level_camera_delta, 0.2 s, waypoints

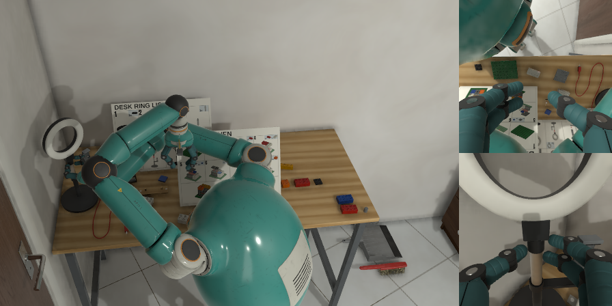R -554 1207 1267, -75 16 65, 65 -3 76, 22, tips 0 -19 143, 12 24 147, -12 17 145. L -128 1047 1110, 1 100 0, -100 1 -8, 32, tips 0 25 145, 12 -24 147, -12 -24 147. Base. Camera 1416, 2 67 75, 100 -3 0

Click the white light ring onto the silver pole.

R523491481500500500515t500490501i500508499m500512501 L501500500500500500499t500500500i500500500m500500500 B500500500
